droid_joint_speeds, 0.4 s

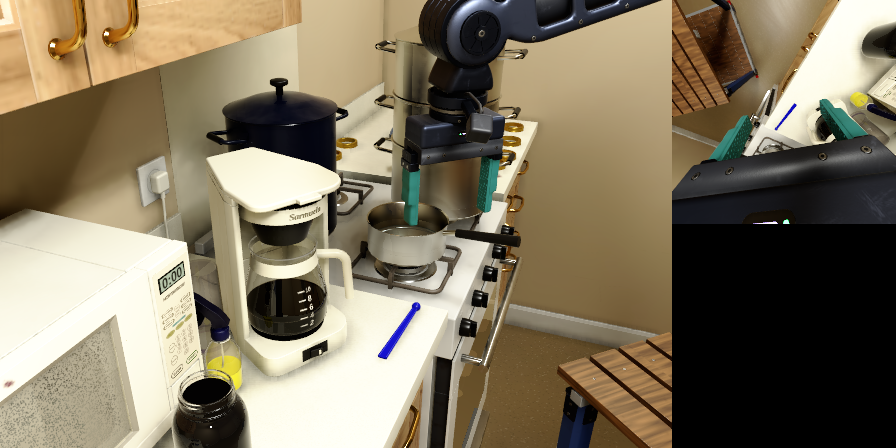R joints -83 16 1 89 -1 76 85, 224 598 344, 1 0 -100, 3 100 0, 95. Camera -391 991 672, 84 -32 -44, -37 -93 -1

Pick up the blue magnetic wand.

[-0.08, 0.14, -0.15, 0.14, -0.29, -0.10, 0.61, 0.59]
